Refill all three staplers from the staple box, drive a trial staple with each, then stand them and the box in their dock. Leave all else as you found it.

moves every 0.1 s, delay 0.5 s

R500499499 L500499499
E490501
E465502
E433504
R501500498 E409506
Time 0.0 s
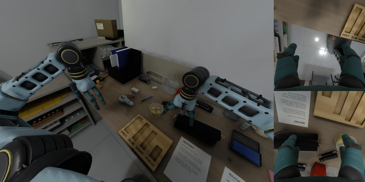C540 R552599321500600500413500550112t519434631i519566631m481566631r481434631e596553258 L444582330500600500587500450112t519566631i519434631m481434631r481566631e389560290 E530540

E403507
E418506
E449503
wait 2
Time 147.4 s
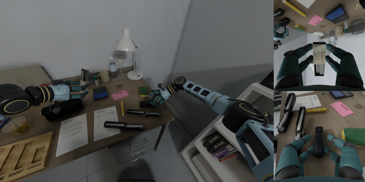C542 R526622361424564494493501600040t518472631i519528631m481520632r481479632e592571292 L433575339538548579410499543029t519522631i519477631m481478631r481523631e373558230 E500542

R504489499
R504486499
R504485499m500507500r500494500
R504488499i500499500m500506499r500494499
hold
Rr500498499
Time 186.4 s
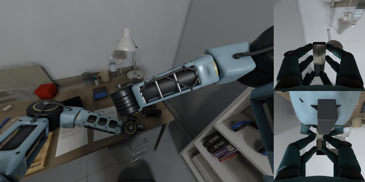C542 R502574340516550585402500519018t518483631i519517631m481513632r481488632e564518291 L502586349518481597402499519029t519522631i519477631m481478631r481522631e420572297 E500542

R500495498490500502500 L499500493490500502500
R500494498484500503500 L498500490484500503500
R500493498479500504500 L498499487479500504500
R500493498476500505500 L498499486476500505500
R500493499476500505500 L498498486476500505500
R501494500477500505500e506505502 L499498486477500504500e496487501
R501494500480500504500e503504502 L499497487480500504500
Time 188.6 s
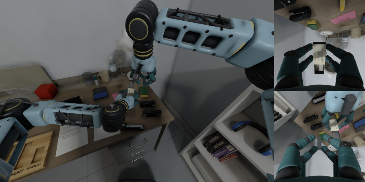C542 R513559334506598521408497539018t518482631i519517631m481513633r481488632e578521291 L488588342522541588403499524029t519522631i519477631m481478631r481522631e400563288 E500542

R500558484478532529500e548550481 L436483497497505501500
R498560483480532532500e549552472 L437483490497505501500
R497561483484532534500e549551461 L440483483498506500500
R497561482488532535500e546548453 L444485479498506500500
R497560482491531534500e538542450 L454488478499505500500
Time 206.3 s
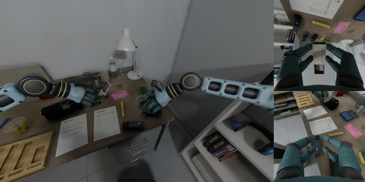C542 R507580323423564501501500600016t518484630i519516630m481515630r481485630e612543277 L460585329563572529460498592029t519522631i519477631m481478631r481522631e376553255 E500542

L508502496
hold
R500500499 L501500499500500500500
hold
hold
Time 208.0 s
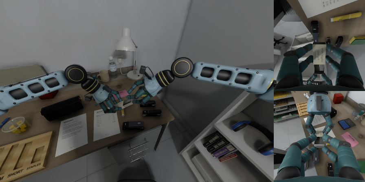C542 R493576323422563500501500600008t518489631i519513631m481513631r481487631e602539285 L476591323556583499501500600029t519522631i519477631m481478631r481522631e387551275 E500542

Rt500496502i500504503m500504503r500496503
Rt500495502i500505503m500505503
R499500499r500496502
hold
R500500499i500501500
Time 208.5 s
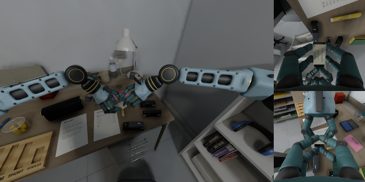C542 R485581323422563500501500600000t518494629i519505628m481505629r481494629e597539289 L476591323556583499501500600029t519522631i519478630m481478631r481522631e387551275 E500542

hold
Rt500501500
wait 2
R510493498t500505500i500495500m500496500r500504500 L490494503499497503500i499509497m499508498r499491497
R520487498500497499500 L478489508498493506500i499509497m499508498r499491497
R523490498501487496500t500504500i500495500m500496500r500505500 L469485511498489509500i499509498m499508498r499491497
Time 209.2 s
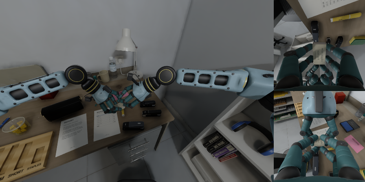C542 R485581323422563501501500600003t518491631i519510631m481509631r481491631e596539290 L476591323556583499501500600029t519522631i519478630m481477631r481522631e387551275 E500542

R518499499503476493500t500504498i500493497m500493497r500506497 L465484512498488511500i499509498m499508498r499491497
R512508500504467491500t500504498m500493497r500506497e478511517 L463483514497487511500i499509498m499508498r499491498
R509512500504463490500t500504498e468508521 L462483515497487511500i499509497m499508498r499491497
R508513499504461490500r500506498e463505521 L462483514497487511500i499509497m499508498r499491497
R507513497504461490500i500494498e458504521 L462482514497487512500i499509497m499508498r499491497
R507513497505461491500i500495498e457503518 L462482513497487512500i499509498m499508498r499491498
R507514497507461491500r500505498e456502516 L463482514497487512500i499509498m499508498r499491498
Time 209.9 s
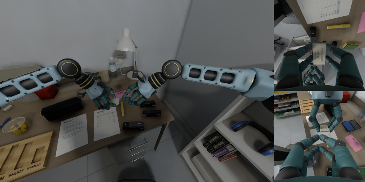C542 R492579323428568485478498598000t518494631i519506631m481506631r481494631e596542290 L464586328545589504487502599029t519522631i519477631m481477631r481522630e385548273 E500542

R508514497509461493500m500495498e461501512 L462483514497486512500i499509498m499508498r499491498
R508514497510461494500e464500509 L463483514497487511500i499509497m499508498r499491497
R508514496510461495500t500503499e468499506 L468485512498488510500i499509497m499508498r499491497
R508514496511461495500 L475487509498491509500i499509497m499508498r499491497
R508514496511461496500 L485492505499494506500i499509498m499508498r499491498
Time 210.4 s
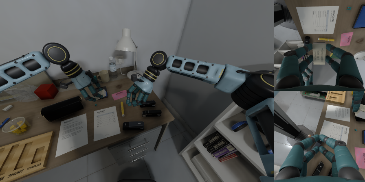C542 R496585322453578458432498573000t518494631i519507631m481506631r481494631e580543298 L448579334530595507469503595029t519522631i519477630m481478631r481522630e386544272 E500542

R508514496511461497500 L493496502i499509498m499508498r499491498
R509514496511461499500i500495498 Li499509498m499508498r499491498
R509513496511461502500i500496498r500504498e495497500 L500499499i499509497m499508498r499491497
R509513496511461503500e501496499 Li499509497m499508498r499491497
R510513495511461504500m500496498e505496499 Li499509497m499508498r499491497
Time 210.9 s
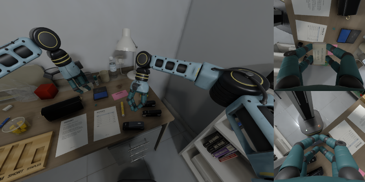C542 R500592321487587453403498523000t518494631i519507631m481506631r481494631e568543301 L434573340515599507453501588029t519522631i519477630m481477631r481522630e388541273 E500542

R510514495510461505500t500502499e509499499 Li499509498m499508498r499491498
R510514495509461505500 Li499509498m499508498r499491498
R510514495508462507500r500504498 Li499509498m499508498r499491498
R510514495507462508500 Li499509497m499508498r499491497
R510513496506462510500i500496498 Li499509497m499508498r499491497
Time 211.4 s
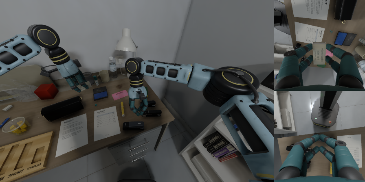C542 R504598320510594468407498464000t518494631i519507631m481506631r481493631e566542301 L433573340514599507451501587029t519522631i519477630m481477631r481522630e388540273 E500542

R510513496505461510500m500496498e526506495 Li499509497m499508498r499491497
R511513496505462510500t500502498e526506494 Li499509498m499508498r499491498
R511514496504463510500e527507493 Li499509498m499508498r499491498
R509511497503469508500 Li499509498m499508498r499491498
R507508497502477506500t500502499 Li499509497m499508498r499491497
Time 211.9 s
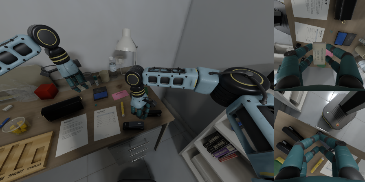C542 R508605319513599490447498415000t518494631i519507631m481506631r481493631e574544300 L432573340514599507451501587029t519522631i519477630m481477631r481522630e388540273 E500542

R504505498501486504500 Li499509497m499508498r499491497
R502502499501494502500 Li499509497m499508498r499491497
R501500499r500503498 Li499509498m499508498r499491498
Li499509498m499508498r499491498
Ri500497498 Li499509498m499508498r499491498
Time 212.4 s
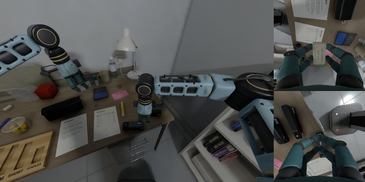C542 R511610318503600499493499400000t518494630i519506631m481506631r481493631e584547298 L432573340514599507451501587029t519522631i519477631m481477631r481522631e388540273 E500542

Rm500497498 Li499509497m499508498r499491497
Li499509497m499508498r499491497
Li499509497m499508498r499491497
Li499509498m499508498r499491498
Li499509498m499508498r499491498
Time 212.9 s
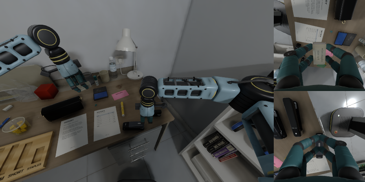C542 R512611318500600500501500400000t518494630i519507630m481506630r481493630e585547297 L432573340514599507451501587029t519522631i519477631m481477631r481522631e388540273 E500542

Li499509498m499508498r499491498
Li499509497m499508498r499491497
R500505499 Li499509497m499508498r499491497
R500514499 Li499509497m499508498r499491497
R500522499 Li499509498m499508498r499491498
R501525499 Li499509498m499508498r499491498
R501523499 Li499509498m499508498r499491498
R501519498 Li499509497m499508498r499491497
R502516499 Li499509497m499508498r499491497
R502515498 Li499509497m499508498r499491497
R502516499 Li499509498m499508498r499491497
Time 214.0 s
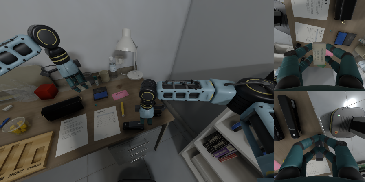C542 R512619318500600500501500400000t518494630i519507630m481506630r481493630e585550298 L432573340514599507451501587029t519522631i519477631m481477631r481522631e388540273 E500542

R502519499 Li499509498m499508498r499491498
R502519499 Li499509498m499508498r499491498
Li499509498m499508498r499491498
Li499509497m499508498r499491497
Li499509497m499508498r499491497
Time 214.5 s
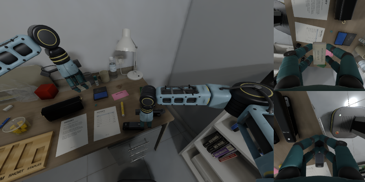C542 R512624318499600501501501400000t518494630i519507630m481506629r481493629e585554298 L432573341514599507451500587029t519522631i519477630m481477631r481522630e387541274 E500542

Li499509497m499508498r499491497
Li499509498m499508498r499491498
R501514499 Li499509498m499508498r499491498
R501507499 Li499509498m499508498r499491498
R500498499e493494503 Li499509497m499508498r499491497e500501500
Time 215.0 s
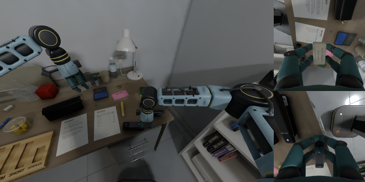C542 R512624319497600501501501400000t518494630i519507630m481507628r481493628e586554299 L432573341514599507451500587029t519522631i519477630m481477631r481522630e388541275 E500542

R499488499 Li499509497m499508498r499491497
R501479500 Li499509497m499508498r499491497
R511474508 Li499509498m499508498r499491498
R525476517 Li499509498m499508498r499491498
R540482529500499499500 Li499509498m499508498r499491498
R550489537500498500500 Li499509498m499508498r499491497
R554494540500498500500e525498486 Li499509497m499508498r499491497
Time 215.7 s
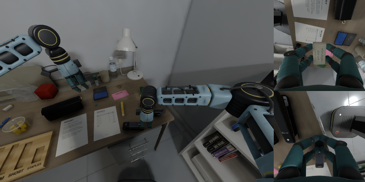C542 R512620318499600500501500400000t518494630i519507630m481507630r481494629e585552297 L432573341514599507451501587029t519522631i519477630m481477631r481522630e388541274 E500542

R553495539500498500500 Li499509497m499508498r499491497
R545496533 Li499509497m499508498r499492497
R534496525501498499500 Li499509498m499508498r499491498
R520498514 Li499509498m499508498r499491498
Li499509498m499508498r499491498
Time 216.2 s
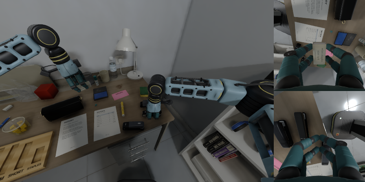C542 R526613329500600500503500400000t518494630i519507630m481506630r481493630e594550293 L432573340514599507451501587029t519522631i519477631m481477631r481522631e388541273 E500542

Li499509498m499508498r499491498
Li499509497m499508498r499491497
Li499509497m499508498r499491497
Li499509497m499508498r499491497
Li499509498m499508498r499491498
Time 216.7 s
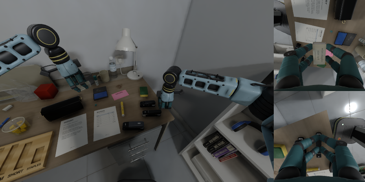C542 R541612340500600500505500400000t518494630i519507630m481506630r481493630e599549290 L432572340514599507451501587029t519522631i519477631m481477631r481522631e387541273 E500542

Li499509498m499508498r499492498
Li499509498m499508498r499491498
Li499509497m499508498r499491497
Li499509497m499508498r499491497
Li499509497m499508498r499491497
R500505499 Li499509498m499508498r499492498
R500515499 Li499509498m499508498r499492498
R500523499500501501500 Li499509498m499508498r499491498
R499525499 Li499509498m499508498r499491498
R500523499 Li499509498m499508498r499491498
R501519499500500500500m500496499 Li499509497m499508498r499491497
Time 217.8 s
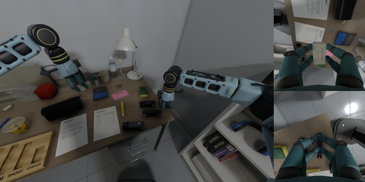C542 R541612341500600500505500400000t518494630i519507630m481506630r481493630e599549290 L432572340514599507451501587029t519522631i519477630m481477631r481522630e387541273 E500542

R502516498 Li499509497m499508498r499491497
R502515498 Li499509497m499508498r499491497
R501515499e497502503 Li499509498m499508498r499492498
R502518499e497503502 Li499509498m499508498r499492498
R502519499m500497499e497504502 Li499509498m499508498r499492498
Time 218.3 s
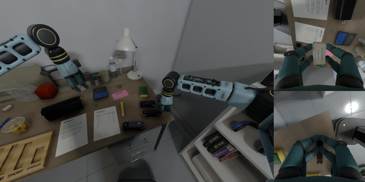C542 R541621341500600500504500400000t518494630i519507630m481506630r481493630e598554291 L432572340514599507451501587029t519522631i519477631m481477631r481522631e387541273 E500542

Re497506502 Li499509498m499508498r499491498
Li499509497m499508498r499491497
Li499509497m499508498r499491497
Li499509497m499508498r499491497
Li499509498m499508498r499492498
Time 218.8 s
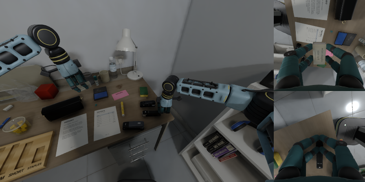C542 R542625342498600501504501400000t518494630i519507630m481506629r481493629e598554292 L432572341514599507451500587029t519522631i519477631m481477631r481522630e388541275 E500542

R501513499m500497500 Li499509498m499508498r499492498
R500506499 Li499509498m499508498r499492498
R500497499 Li499509498m499508498r499491498
R499488499 Li499509497m499508498r499491498
R498480500r500502500 Li499509497m499508498r499491498
R496474508 Li499509497m499508498r499491497
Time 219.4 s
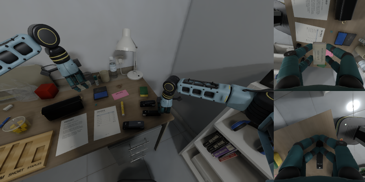C542 R542625342497600501504501400000t518494630i519507630m481506629r481494629e599554292 L432572341514599507451500587029t519522631i519477631m481477631r481522630e388541275 E500542

R493472519500499499500 Li499509498m499508498r499491498
R489476536500498499500 Li499509498m499508498r499491498
R486483547500497500500 Li499509498m499508498r499492498
R486489545 Li499509497m499508498r499491497
R489493535501498500500 Li499509497m499508498r499491497
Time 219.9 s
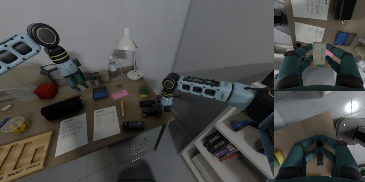C542 R540618343499600500505500400000t518494630i519507630m481507630r481494630e598552291 L432572340514599507451501587029t519522631i519478631m481477631r481522631e388540274 E500542

R494495520e477497508 Li499509497m499508498r499491497
Re489498504 Li499509498m499508498r499492498
Li499509498m499508498r499492498
Li499509498m499508498r499492498
Li499509497m499508498r499491497
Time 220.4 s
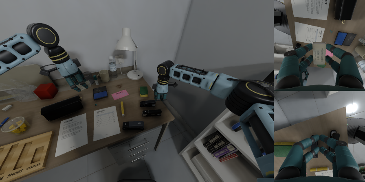C542 R535612359500600499508499400000t518494630i519507630m481507630r481493630e583551298 L432572340514599507451501587029t519522631i519478630m481477631r481522631e388540273 E500542

Rr500503499 Li499509497m499508498r499491497
Li499509498m499508498r499492498
Li499509498m499508498r499492498
Li499509498m499508498r499492498
Li499509497m499508497r499491497
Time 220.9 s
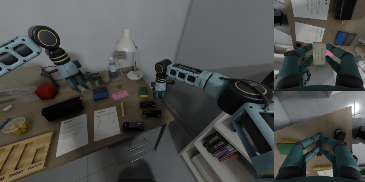C542 R535613361500600500508500400000t518494630i519507630m481507630r481493630e580552299 L432573340514599507451501587029t519522631i519478631m481477631r481522630e387541273 E500542

Li499509497m499508497r499491497
Li499509497m499508498r499492497
R500506499500499500500 Li499509498m499508498r499492498
R499516500500497500500m500496499 Li499509498m499508498r499492498
R499523501500495500500 Li499509498m499508498r499492498
R499525501500495500500 Li499509497m499508498r499492498
R501523500500496500500 Li499509497m499508498r499492498
R501520499 Li499509497m499508498r499492498
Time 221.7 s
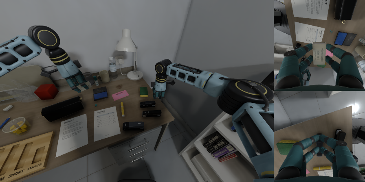C542 R535613361500600500508500400000t518494630i519507630m481507630r481493630e580552299 L432573340514599507451501587029t519522631i519478630m481477630r481522630e387541273 E500542

R501517499 Li499509498m499508498r499491498
R502516499 Li499509498m499508498r499491498
R502517499 Li499509498m499508498r499492498
R502521499m500497499 Li499509497m499508498r499492498
R502521499 Li499509497m499508498r499492498
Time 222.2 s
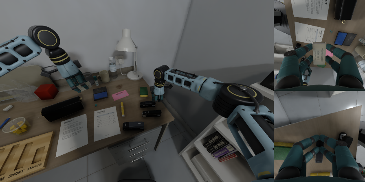C542 R535623362500600499514499401000t518494630i519507630m481506630r481493630e579557300 L432573340514599507451501587029t519522631i519478630m481477630r481522630e387541273 E500542

Li499509497m499508498r499492498
R502518499 Li499509498m499508498r499492498
Li499509498m499508498r499492498
Li499509498m499508498r499492498
Li499509497m499508498r499492498
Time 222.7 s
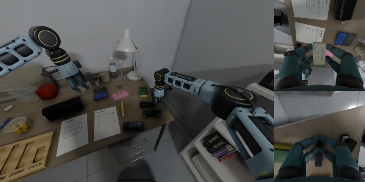C542 R535626363498600500515501401000t518494630i519507630m481506629r481493629e579559301 L432573341514599507451500587029t519522631i519478630m481477630r481522630e388541275 E500542

R501516499i500497499 Li499509497m499508498r499492498
R501510499t500495501i500504500m500504502r500496502 Li499509497m499508498r499492498
R500503499t500482501i500517501m500517503r500483503e496494501 Li499509498m499508498r499492498
R499495499t500475501i500525501m500526503r500475503e497493501 Li499509498m499508498r499492498
R499486498t500480500m500528503r500473503e498490501 Li499509498m499508498r499492498e501498500
R498476497m500525502r500481501 Li499509497m499508498r499492497
R495471497501501499500t500497500m500517500r500493500 Li499509497m499508498r499492498
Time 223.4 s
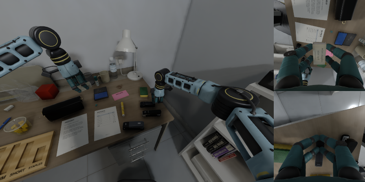C542 R535626363497600500515501401000t518493630i519507630m481506629r481493629e579560301 L432573341514599507451500587029t519522631i519478630m481477630r481522630e388541275 E500542

R482472496501503499500m500507500r500499500 Li499509497m499508498r499492498
R469476495500505499500m500497500 Li499509497m499508498r499492498
R466482495500505500500t500501500m500494500r500501500 Li499509498m499508498r499491498
R471487495500504500500i500499500m500494500 Li499509498m499508498r499491498
R483493496m500496500r500501500 Li499509498m499508498r499492498
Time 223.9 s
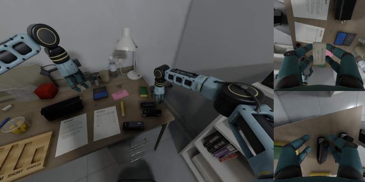C542 R533617361499600500514500401048t518468631i519532631m481538631r481467631e579554300 L432572340514599507451501587029t519522631i519478630m481477630r481522630e388540273 E500542

Li499509498m499508499r499492498
Li499509497m499508498r499492497
Li499509497m499508498r498492497
Li498509498m499508498r498492498
Li499509498m499508498r499492498
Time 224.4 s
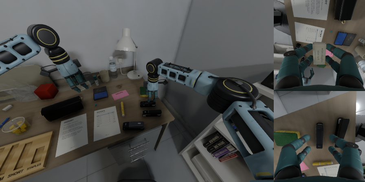C542 R522611360500600500508500400047t518468631i519532631m481532631r481468631e572551301 L432573340514599507451501587029t519522631i519477631m481477631r481522630e388540273 E500542

R501499499 Li498509498m499508498r498492498
Li498509497m499508498r498491498
Li498509497m499508498r498491498
Li498509497m498508498r498492498
Li498509498m498508498r498492498
Li498509498m498508498r498492498
R501506499 Li498509498m498508498r498492498
R501518499e498507500 Li498509497m498508498r498492498
R501528499500501500500e496510500 Li498509497m498508498r498492498
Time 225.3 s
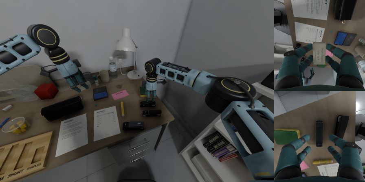C542 R522611360500600500508500400047t518468631i519532631m481532631r481468631e571551301 L432573340514599507451501587029t519522631i519478630m481478631r481522630e388540273 E500542

R501530499 Li498509497m498508498r498492498
R501528499 Li498509498m498508498r498492498
R501524499 Li498509498m498508498r498492498
R501518498 Li498509498m498508498r498492498
Li498509497m498508498r498492498
Li498509497m498508498r498492498
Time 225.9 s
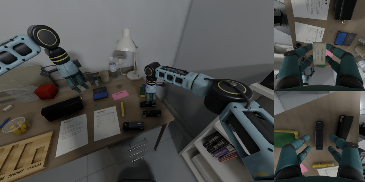C542 R522619360500600499508499400047t518468631i519532631m481532631r481468631e570554301 L432573340514599507451501587029t519522631i519478630m481478631r481522630e388540273 E500542

R501501499 Li498509497m498508498r498492498
Li498509498m498508498r498492498
Li498509498m498508498r498492498
Rt500507500i500494500m500494500r500506500 Li498509498m498508498r498492498
Rt500513500i500488500m500488500r500512500 Li498509497m498508498r498492498
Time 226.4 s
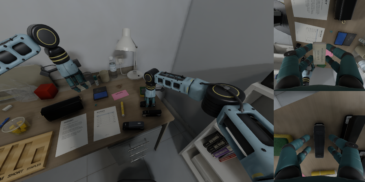C542 R522626360500600500507500400047t518468631i519532631m481532631r481468631e570558301 L432572340514599507451501587029t519522631i519478630m481478631r481522630e388540273 E500542

Rt500513500i500487500m500488500r500512500 Li498509497m498508498r498492498
Rt500506500i500489500m500489500r500511500 Li498509497m498508498r498492498
R501499499t500505500m500495500r500506500 Li498509498m498508498r498492498
Rt500504499i500496499m500497499r500503499 Li498509498m498508498r498492498
Rt500508497i500490496m500491496r500510496 Li498509498m498508498r498492498
Rt500512495i500483493m500484494r500516494 Li498509497m498508498r498492498
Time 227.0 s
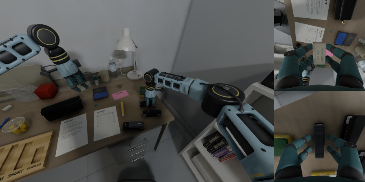C542 R522626360500600500507500400031t518477632i519524632m481524631r481475631e570558301 L432572340514599507451501587029t519522631i519478631m481478631r481522630e388540273 E500542

Rt500512495i500481492m500482493r500517493 Li498509497m498508498r498492498
Rr500516494 Li498509497m498508498r498492498
Ri500482493 Li498509498m498508498r498492498
Li498509498m498508498r498492498
Li498509498m498508498r498492498
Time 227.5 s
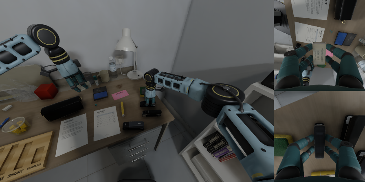C542 R522626360500600500507500400021t518482631i519520632m481520631r481481631e570558301 L432573340514599507451501587029t519522631i519477631m481478631r481522630e388540273 E500542

Li498509497m498508498r498492498
Li498509497m498508498r498492498
R501491498501501501500 L507503496500497501500i498509497m498508498r498492498
R501477497500502501500 L518509490499491501500i498509498m498508498r498492498
R501467488500510500500 L532517483498484502500i498509498m498508498r498492498
R502465475500522500500 L544524477498477503500i498509498m498508498r498492498
R502469462500533500500e528478493 L551529473497474503500i498509497m498508498r498492498
R503471456500539500500 L555531471497472503500i498509497m498508498r498492498
R503472454499542501500 L555532471496471502500i498509497m498508498r498492498
